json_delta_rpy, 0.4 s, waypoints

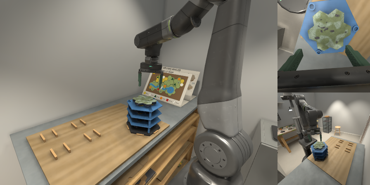R 476 -120 265, 2 -2 -100, 80 59 0, 101. Base. Camera -3 402 458, 70 -64 -32, -66 -75 5

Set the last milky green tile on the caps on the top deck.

{"arm": {"position": {"x": -4.3, "y": -0.4, "z": 11.8}, "rotation": {"roll": 0.0, "pitch": 0.2, "yaw": 0.0}}, "base": {"forward": 0.0, "left": 0.1, "turn_left": 0.0}}
